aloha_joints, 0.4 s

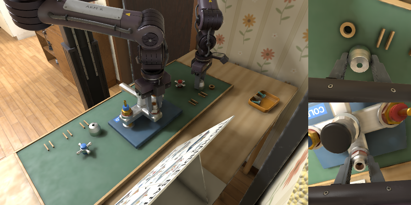R joints 71 3 -90 56 -78 -15 146, 521 9 111, 0 0 -100, 8 100 0, 29. L joints 78 47 -119 82 -51 -3 -38, 471 312 37, 0 0 -100, 28 -96 0, 43. Torso joints 837. Base. Camera 934 -297 580, -60 45 -66, 62 78 -4
[1.356, 0.829, -2.072, 1.425, -0.894, -0.060, -0.671, 0.39, 1.233, 0.053, -1.574, 0.977, -1.355, -0.267, 2.548, 0.27, 0.837, 0.000, 0.000, 0.000]

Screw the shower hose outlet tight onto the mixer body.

[1.355, 0.827, -2.072, 1.421, -0.894, -0.058, -0.672, 0.30, 1.218, 0.052, -1.542, 0.970, -1.371, -0.294, 2.683, 0.38, 0.837, 0.000, 0.000, 0.000]
